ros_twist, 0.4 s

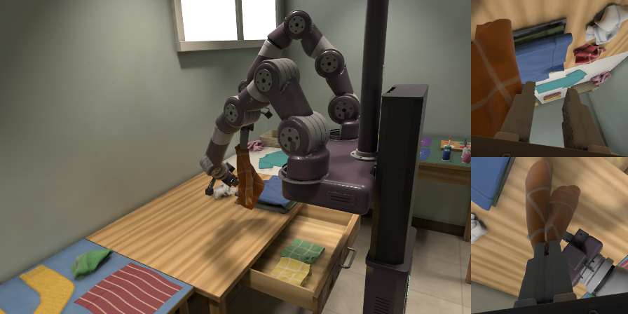R 416 -81 1129, 12 6 -99, -65 76 -4, 3. L 476 -72 972, 16 -78 -61, 90 -14 41, 32. Base. Camera -225 917 1485, 53 -78 -32, -84 -54 -7

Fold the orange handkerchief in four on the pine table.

right_twist: {linear: {x: 0.000, y: 0.000, z: 0.000}, angular: {x: 0.00, y: 0.00, z: 0.00}}
right_gripper: {position: 0.000}
left_twist: {linear: {x: 0.000, y: 0.000, z: 0.000}, angular: {x: 0.00, y: 0.00, z: 0.00}}
left_gripper: {position: 0.032}
cmd_vel: {linear: {x: 0.000, y: 0.000}, angular: {z: 0.000}}
